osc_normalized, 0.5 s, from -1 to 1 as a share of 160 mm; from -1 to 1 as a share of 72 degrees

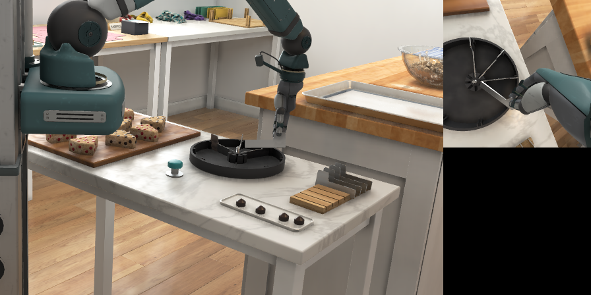R 566 225 86, -22 -56 -80, 30 74 -60, 0, tips 15 41 123, 23 54 125, 6 54 124. Base. Camera 56 -1306 534, 22 93 -30, 98 -21 8

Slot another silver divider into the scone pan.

[-0.013, 0.003, -0.094, 0.000, 0.000, 0.000, 1.00, 0.000, 0.000, 0.000, 0.000, 0.000, 0.000, 0.000, 0.000, 0.000, 0.000, 0.000, 0.000]
